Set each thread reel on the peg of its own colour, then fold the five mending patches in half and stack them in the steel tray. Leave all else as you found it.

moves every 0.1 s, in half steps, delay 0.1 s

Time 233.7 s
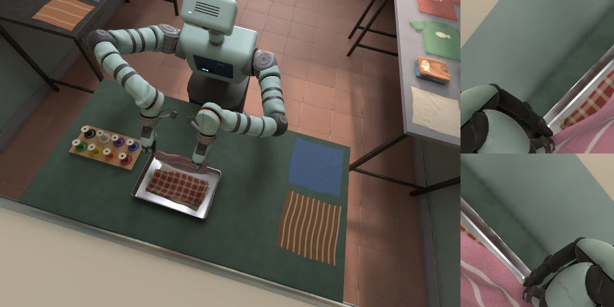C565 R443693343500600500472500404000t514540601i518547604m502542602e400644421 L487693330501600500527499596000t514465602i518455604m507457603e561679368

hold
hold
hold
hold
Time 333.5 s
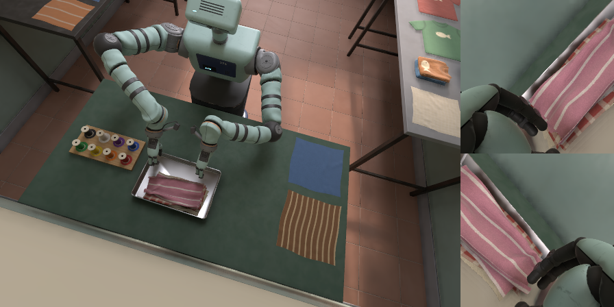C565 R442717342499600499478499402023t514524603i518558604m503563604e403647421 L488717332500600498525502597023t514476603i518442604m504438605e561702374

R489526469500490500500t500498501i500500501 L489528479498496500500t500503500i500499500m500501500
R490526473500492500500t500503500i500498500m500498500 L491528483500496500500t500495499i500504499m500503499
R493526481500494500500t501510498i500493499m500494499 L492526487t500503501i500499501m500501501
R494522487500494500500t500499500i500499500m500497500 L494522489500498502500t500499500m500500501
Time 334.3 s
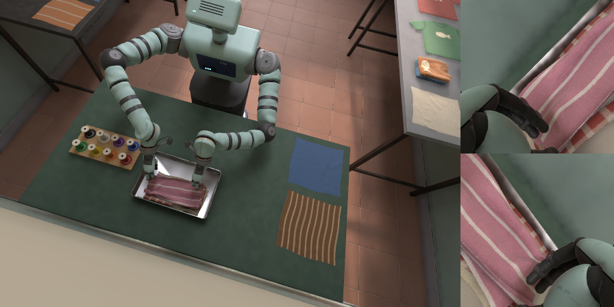C565 R438729332499600500489500401025t513521605i518558605m503558605e404658415 L484728324500600500521500598019t513474604i518445605m504440605e555706375

Li500498500
L502496502
R501498504
R500502502 L502500502
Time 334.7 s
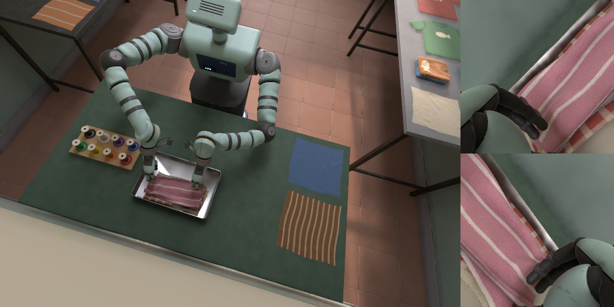C565 R438729331499600500489500401026t513520605i518558605m503558605e404658415 L484729324500600500521500598026t513480605i518441605m504441605e555706375

R500506500500498500500 L500506502
R502512500500496498500 L500512500
R502516500 L500516500500498498500
R500518500500496500500 L500518502
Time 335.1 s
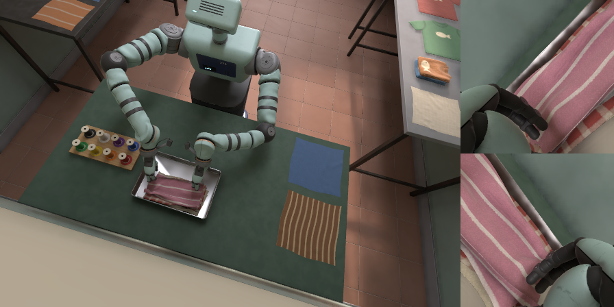C565 R438732331500600500491500400026t513520605i518558605m503558605e404660415 L484731323500600500520500598026t513480605i518441605m504441605e555707375

R500518498 L500518502
R502512500498498500500 L500514500
R502508502498498498500 L500508500
hold
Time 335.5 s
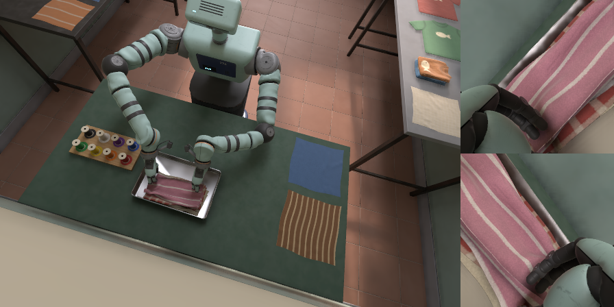C565 R438736330500600500493500400026t513520605i518558605m503558605e404663414 L484736323501600500520500598026t513480605i518441605m504441605e555708376

R500498502 L501498504
Rt500503500i500498500m500498500 Lt500498500i500502500m500502500
Rt500506499i500496499m500498499 Lt500495499
Rt500502500i500498500m500498500 Lt501486496i500508498m500504498
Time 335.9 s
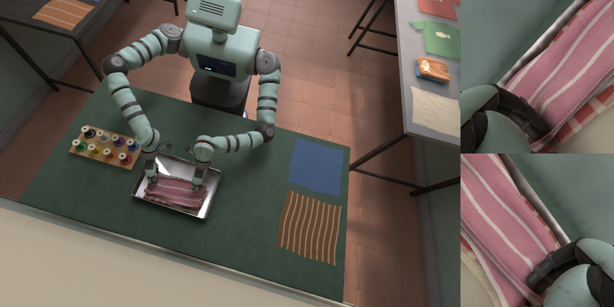C565 R438736330501600500493500400023t513521605i518557605m503558605e404664414 L484736323501600500520500598024t513479605i518442605m504442605e555709376

Lt500498500i500501500m500501500
Rt500501500i500499500m500498500 Lt500493498i500505499m500503499
Rt500503499i500497499 Lt499505502i500499501m500500501
Rt501513496i500491497m500496498 Lt500497500i500503500m500501500
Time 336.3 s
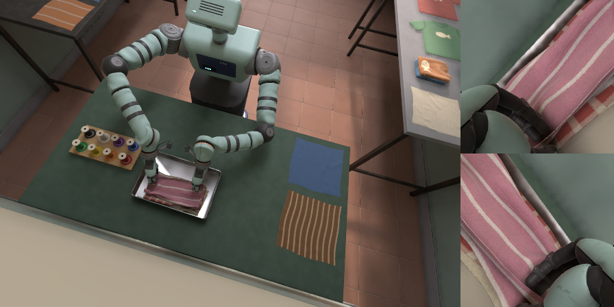C565 R438736330501600500493500400019t513524604i518555605m503555605e404664414 L484736323501600500520500598012t513471603i518447604m504445604e555709376

Rt500502500i500499500m500499500 Lt502485494i499510496m500506498
Rt501509498i500495499m500497499 Lt500498500i500501500m500501500
Rt502515494i499491497m500494498 Lt499507502i500496502
Rt500499501i500501501m500500501 Lt499508503i501496502m500500501
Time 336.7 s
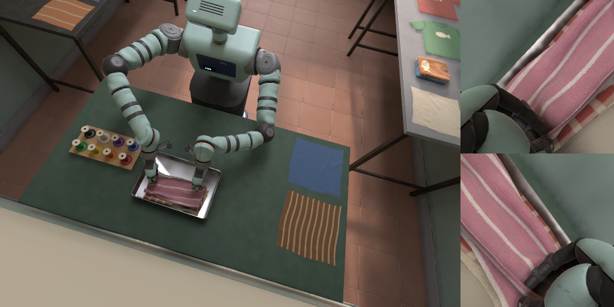C565 R438736330501600500493500400006t514532602i518549604m503552604e404663414 L484736323501600500520500598005t513466602i517451604m504448604e555709376

Rt500505499i500497499m500498500 Lt500499500i500501500
Rt499494502i500503501m500502501 Lt502483494i500511496m500506498
Rt500505498i500496499m500497499 Lt500501500i500501500m500501500
Rt501513494i499491496m500495498 Lt500495499i500503499m500502500
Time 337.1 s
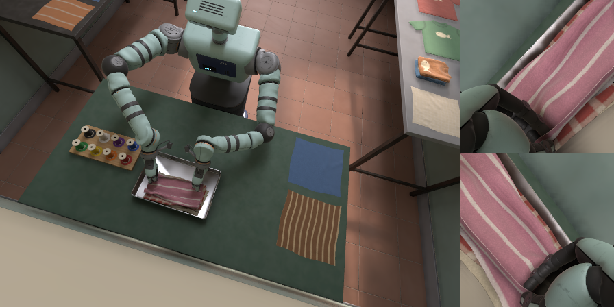C565 R438736330501600500493500400003t513534602i517548604m503551604e404663414 L484736323501600500520500598000t514464602i518453604m504450604e555709376

Rt504525486i499483492m501490496 Lt502483492i499511495m500505498
Rt504528483i499481490m501490496 Lt505470482i499520490m500511495
Ri499480489 Lt505470481i499521489m500510495
Rt505525484i498481490m500491496
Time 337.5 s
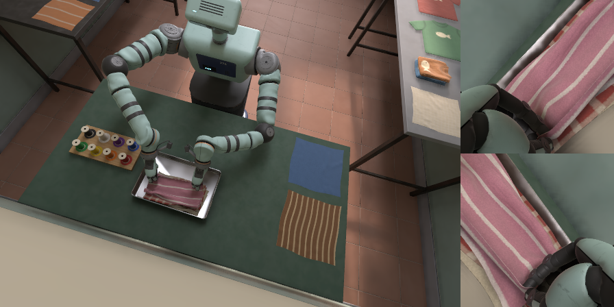C565 R438736330501600500493500400000t512540600i518545603m504546603e404663414 L483736323501600500520500598000t513463602i517453603m504456602e555709376

Ri498481490m500491496 Li499522489m501505498
Rt506526483i498481490m500490495 Lt505473482i499523488m501506498
Ri498480489 Lt505473482
Rt506527482m500490495 Li498523488m500507497
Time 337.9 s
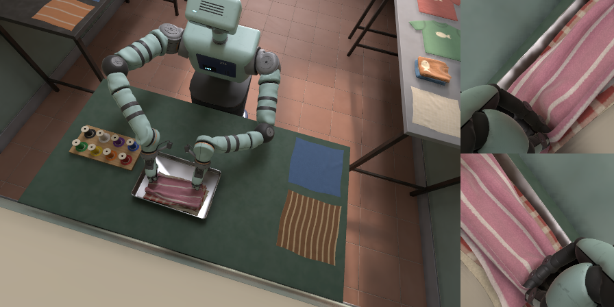C565 R438736330501600500493500400000t512540601i518544603m503546603e404664414 L483736323501600500520500598000t513458600i518454604m504457602e555709376

Rm501490495 Li498523487m500508496
Ri498480489 Lt505474483i498524487m500509496
hold
Rt506527482i498479488m500491495 Li498524486m500509495
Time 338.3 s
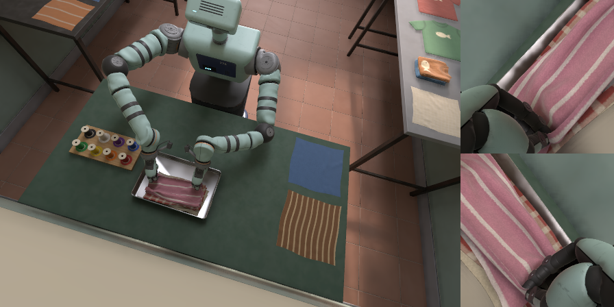C565 R438736330501600500493500400000t512541601i518544604m504544603e404664414 L483736323500600500520500598000t513456600i518454605m505456604e555709376

Lm500511494
hold
Ri498478488m503491496 Li497525485
hold
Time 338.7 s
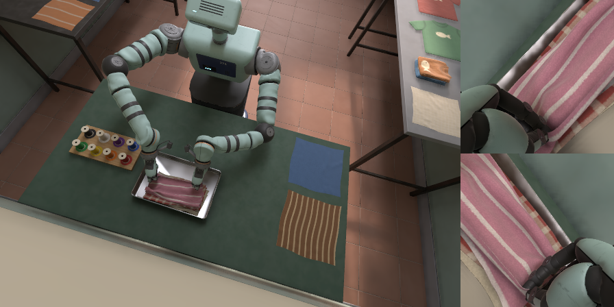C565 R438736330501600500493500400000t511541601i518544604m501544603e404664414 L483736323500600500520500598000t514455600i518453605m505456604e555709376

Rt507528481i498478487m502490495
hold
hold
Ri498478487m503490495
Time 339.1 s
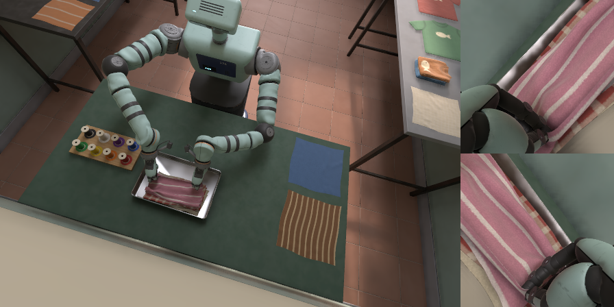C565 R438736330501600500493500400000t511541601i518544604m501543604e404663414 L483736323501600500520500598000t514455600i519454605m505456604e555709376

hold
L502496502
R500490502 L502490500
R500486502500500502500 L502486500
R500484502 L502484500500502500500
R500482502500502500500 L504482497
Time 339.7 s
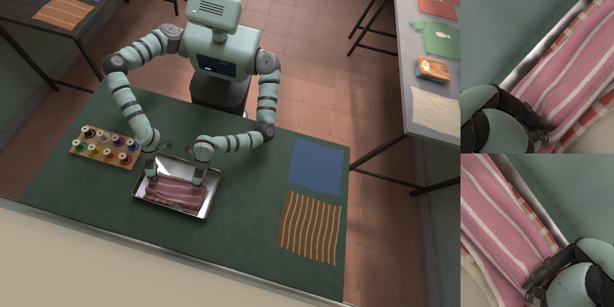C565 R438735330500600500493500400000t511541601i518544604m501543604e404663414 L483735323501600500520500598000t514455600i519454605m505456604e555708376

R502480502 L503480495500502502500
R502480502500504500500 L503480493500504502500
R504480501500506502500 L505482491500506500500
R507484503500508502500t507529480 L504482489500508500500
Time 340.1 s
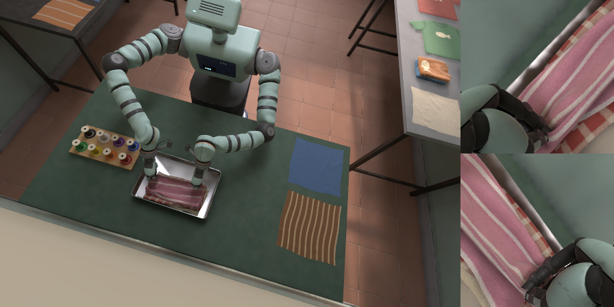C565 R438731330500600500491500400000t511541601i518544604m501543604e405661414 L483731321500600500523500597000t514455600i519454605m505456604e555706375

R511486506502512500500 L506484485500512500500
R516488512500514500500 L509488482500514500500
R517492516500514500500 L512492484498514500500
R515498518500514500500 L510496488498512500500
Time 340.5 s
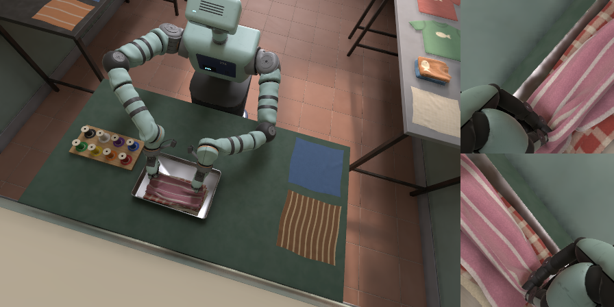C565 R441729331500600500482500402000t511541601i518544604m501543604e407658414 L485729318500600500532500595000t513455600i519454605m505456604e556704374

R511502517500512500500 L507502495500508500500
R506506513500508500500 L506506501500506500500t505476483
R504512512500506500500 L505510503500504500500
R503514510 L505514505500502500500
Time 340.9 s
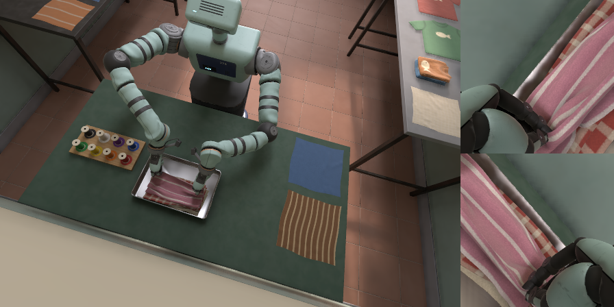C565 R443730334500600500474500403000t511541601i518544604m501543604e409657413 L486731316500600500537500593000t513455600i519454605m505456604e557705375

R501514508500502500500 L505514505500502500500
R501514508 L505512505
R501512506 L503510506
R499508504 L503508506
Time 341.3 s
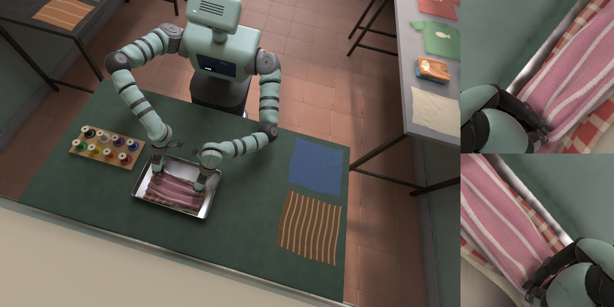C565 R444734335500600500472500404000t511541601i518544604m501543604e409658412 L486734317500600500538500592000t513455600i519454605m505456604e558707375

hold
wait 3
Rt506523486i498482490m503493496 Lt504482488i498521489m499507496
Rt503505497i499496497m502502499 Lt501500499i499506496m499497499
Rt502485503i500510501m501511501 Lt500519504i500493500m499488501
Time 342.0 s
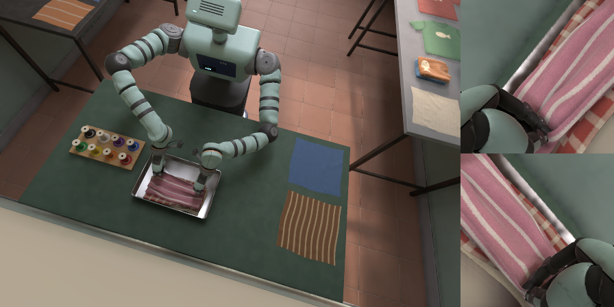C565 R444735335500600500472500404000t511541601i518544604m502543604e409659412 L486735318500600500538500592000t513455600i518454605m505456604e559708376

Rt501479503i501514501m500514501 Lt500524504i500489500m499487501
Rt502478503i500515501m500514502 Lt500525504i499488501m500488501
Rt500488501i500507501m500506501 Lt500512502i499493501m500494501
Rt500497500i499502500 Lt500503501i500498500m500499500
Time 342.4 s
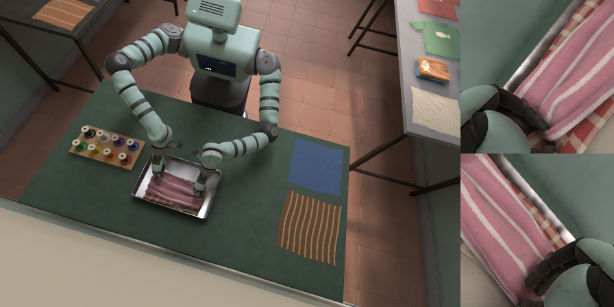C565 R443735335500600500472500404020t513524604i518556605m503557605e409659412 L486735318500600500538500592020t513476604i518444605m503443605e559708376

Ri500499500 Li500501500m500501500
Ri500499500m500499500
Rt500501500
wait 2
R501484504500502500500t500499500i500501500m500501500 L500484502t500501500i500499500m500499500
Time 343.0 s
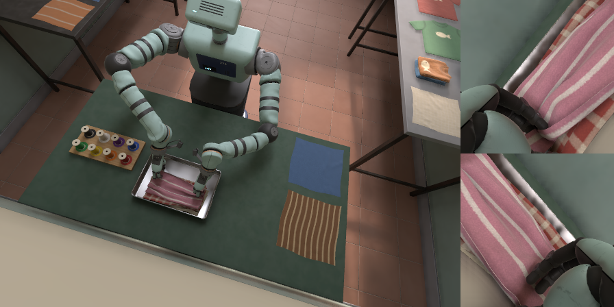C565 R443735335500600500473500404024t513521604i518558605m503558605e409659412 L486735318500600500538500592025t513479605i518442605m504442605e559708376

R501472504t500497500i500503500m500503500 L500470502t500502500i500498500m500498500
R500464502 L501462504500498500500t500503500i500497500m500497500
R500462502t500497500m500503500 L501462504t500502500m500498500
R501462506498502500500t500497500i500503500m500503500 L503462506500498500500t500503500i500497500m500497500
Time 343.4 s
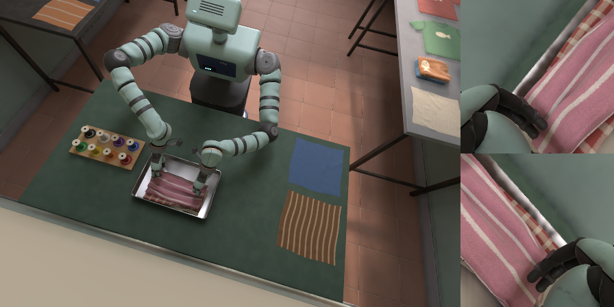C565 R443730335500600500472500404030t513518604i518561605m503560605e409656413 L486729318500600500538500593029t513482605i518440606m503440605e559705375

R503462510 L504460512500496500500t500502500i500498500m500498500
R506460523t500496500i500504500m500504500e498472512 L508458529498494500500t500504500i500496500m500496500
R506456542t500498500i500502500m500502500 L514458551498492500500t500502500i500498500m500499500
R511460559498502500500t500495500i500504500m500505500 L523460571498492500500t500505500i500495500m500495500
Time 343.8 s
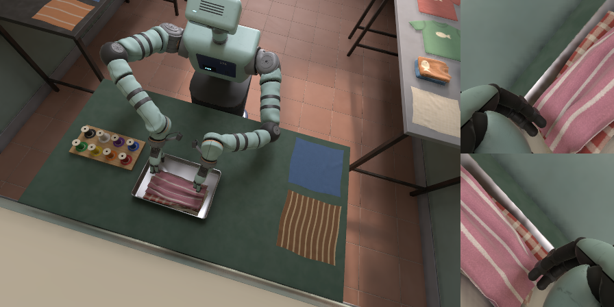C565 R444721338500600499471499404037t513515604i518564605m503564605e408651416 L488721322500600499534501594036t512485605i518436606m503436605e560702374

R515468571t500497500i500502500m500502500 L525468585498492500500t500502500i500499500m500499500
R515480575498500502500t500495500i500505500m500505500 L525480587500494500500t500506500i500495500m500495500
R515490575t500498500i500502500m500502500 L525492583502496500500t500502500i500499500m500498500
R517496572t500496500i500505500m500504500 L522496580t500505500i500495500m500495500
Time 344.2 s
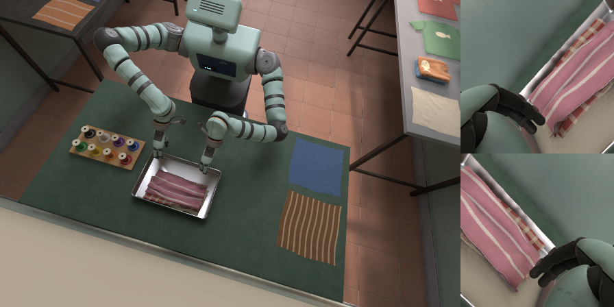C565 R447716353499600497470497405045t512511604i518568605m503568605e404643423 L493716340499600497529503596044t512489605i518432606m503433605e568702375

R517500572500500500500t500498500i500502500m500502500 L522498578500498500500t500502500i500498500m500498500
R517502570t500496500i500504500m500504500 L521500574t500504500i500495500m500496500
R518502568t500498500i500502500m500502500 L519502570i500498500
R516502562500498500500t500497500i500503500m500503500 L516504562t501503500i500497500m500497500
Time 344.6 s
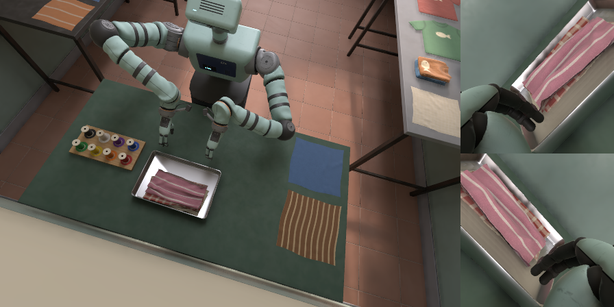C565 R451716369499600496470496405052t512507604i518572606m503572605e401639428 L498716356498600496528505596052t512493605i518428606m503429605e575700375

R514504554 L512504555502498498500t501503500i500498500m500497500
R513504547t500498500 L511502547m500498500e504492497
R510504541 L510502539i500499500e504498499
R509504535 L507504533e504494499
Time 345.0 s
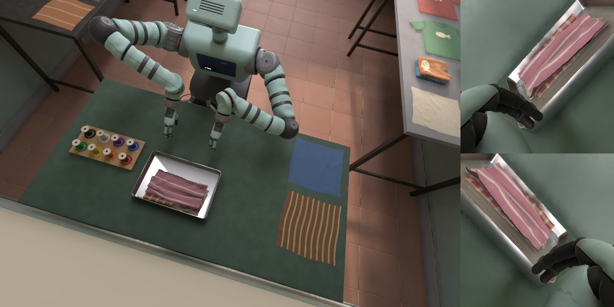C565 R454718380499600496471496404056t512505604i518574606m503574605e401637429 L501717367499600496527504596057t513495605i518426606m503426605e578696375

R508502529500498500500 L507502529
R505500517 L505500519500500500500
R501498508
hold
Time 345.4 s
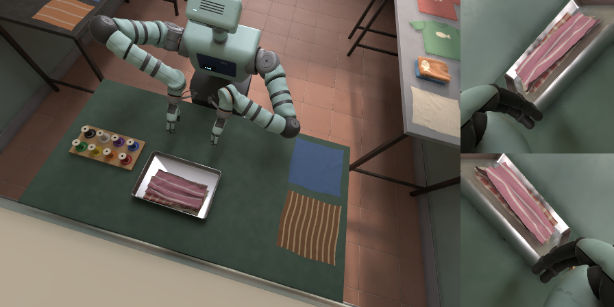C565 R455718385499600496472496404057t512505604i518574606m503574605e401637429 L502718371499600496528505596057t513496605i518426606m503426605e578694375

hold
hold
B500504500
B499510500
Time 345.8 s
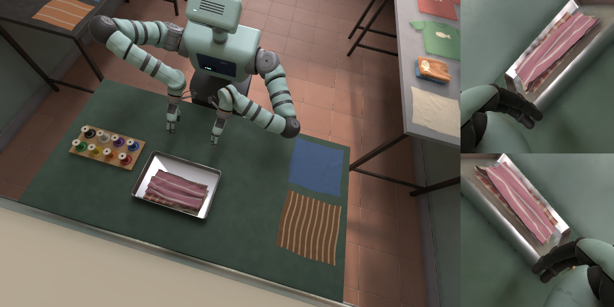C565 R455718385499600496472496404057t512505604i518574606m503574605e401637429 L502718371499600496527504596057t513496605i518426606m503426605e578694375

B499517500
B499525500
B498532500
B497538500
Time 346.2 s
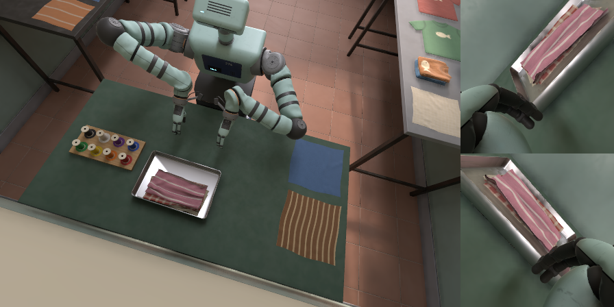C565 R464719383499600496472496404057t512505604i518574606m503574605e409637428 L511718370499600496527504596057t513496605i518426606m503426605e586694373

B497544500
B497549500
B496554500
B495559500
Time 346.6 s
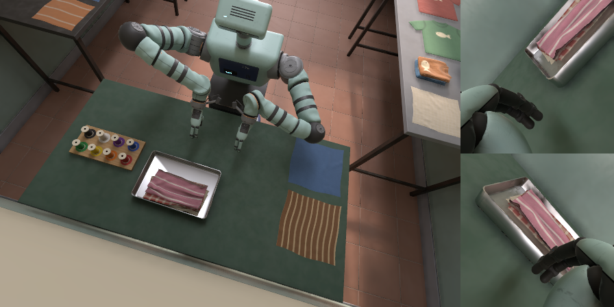C565 R484718379499600496472496404057t512505604i518574606m503574605e427637424 L531718366499600496528504596057t513496605i518426606m503426605e604694370

R504496501 B496563500
B496566500
B495568500
B495569500
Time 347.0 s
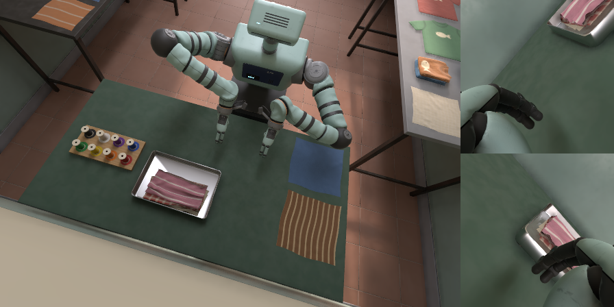C565 R512718374499600496472496404057t512505604i518574606m503574605e454637419 L559718360499600496528504596057t513496605i518426606m503426605e632694364

B495570500
B495570500
B495569500
B495568500
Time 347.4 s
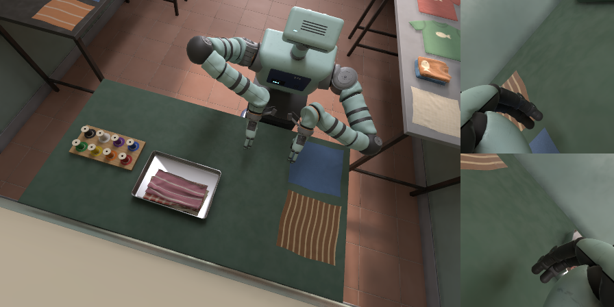C565 R543718368499600496472496404057t512505604i518574606m503574605e485637413 L590718354499600496528504596057t513496605i518426606m503426605e662694359

B496565500
B496562500
B496559500
B496555500
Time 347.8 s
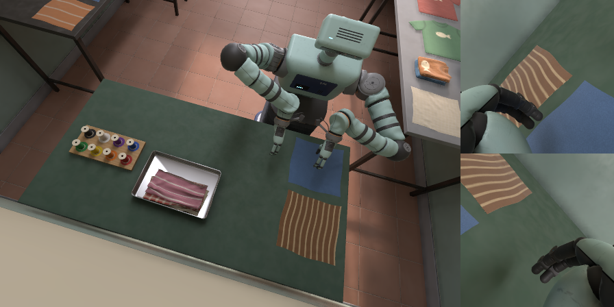C565 R571718362499600496472496404057t512505604i518574606m503574605e514637408 L618719349499600496528504596057t513496605i518426606m503426605e691694353

B497549500
R496498503500500500500 B497543500
R496498503 B497537500
B498531500
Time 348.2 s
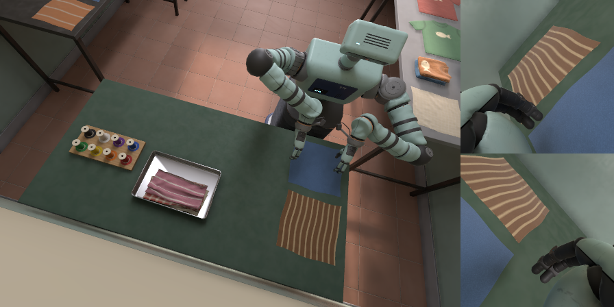C565 R592718358499600496472496404057t512505604i518574606m503574605e536637403 L639719345498600496528504596057t513496605i518426606m503426605e713694349

B498525500
B499518500
B499510500
hold
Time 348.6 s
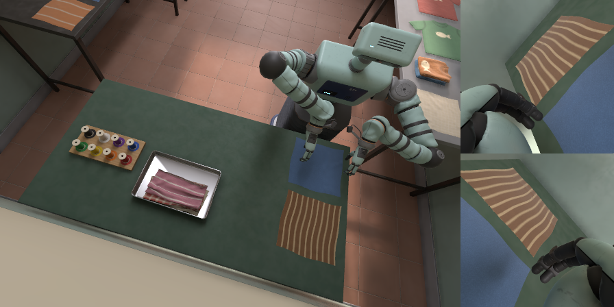C565 R602718356499600496472496404057t512505604i518574606m503574605e547637401 L649718343498600496528504596057t513496605i518426606m503426605e724694346

hold
hold
hold
hold
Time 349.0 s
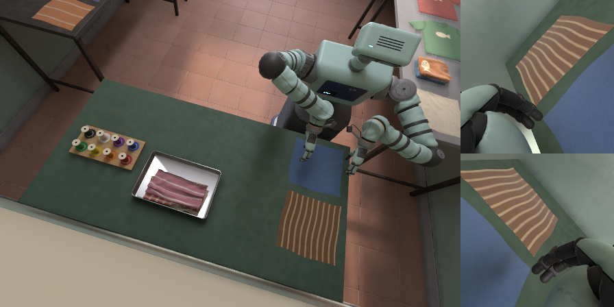C565 R602718357499600496472496404057t512505604i518574606m503574605e548637401 L648718343499600496528504596057t513496605i518426606m503426605e725694346

R502506502 L502506502
R498516502 L498514502
R498526500 L498524502
R498534500 L498534502
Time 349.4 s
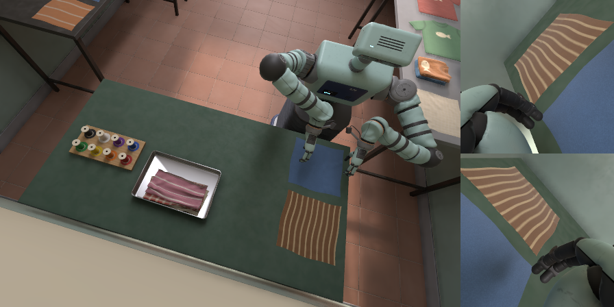C565 R602721357499600496472496404057t512505604i518574606m503574605e548638400 L648721343499600496528504596057t513496605i518426606m503426605e725696347

R498540500 L498542500
R500544500 L498544500e503556518
R500542500 L500542502
R498538500 L498536502
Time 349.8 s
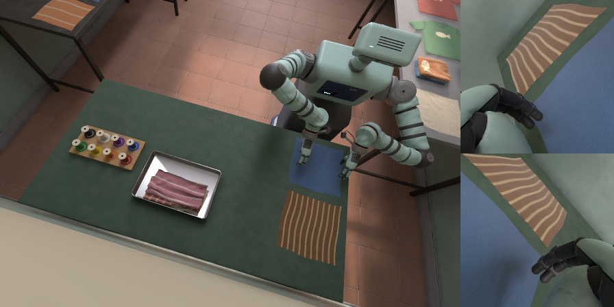C565 R601731356499600496472496404057t512505604i518574606m503574605e549644395 L648731343499600496528504596058t513496605i518426606m503426605e725705350

R498528500 L498526502
R500518502 L500518502
R500508502 L500510502
hold
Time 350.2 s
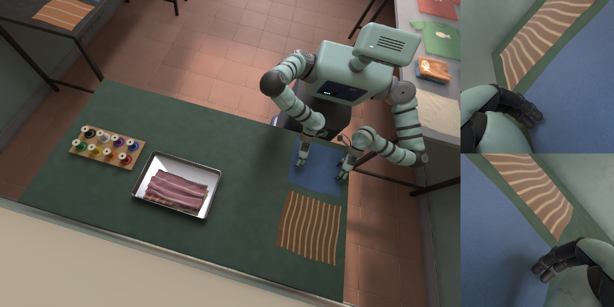C565 R601737356499600496472496404057t512505604i518574606m503574605e550648392 L648737342499600496528504596058t513496605i518426606m503426605e726711352

hold
hold
R500500502 L501498504
R500508502 L501504504
R500510502 L500504502
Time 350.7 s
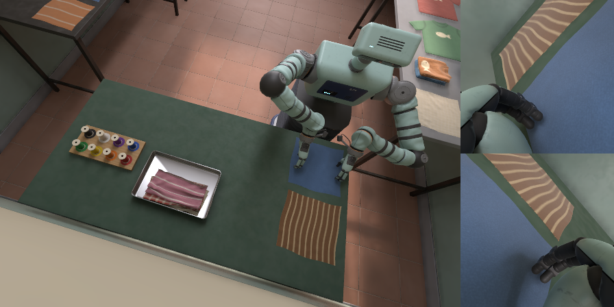C565 R601738356499600496472496404057t512505604i518574606m503574605e550649391 L648738343499600496528504596058t513496605i518426606m503426605e726712353

R500506502
R500506502t501499500
L498500502
R498504502
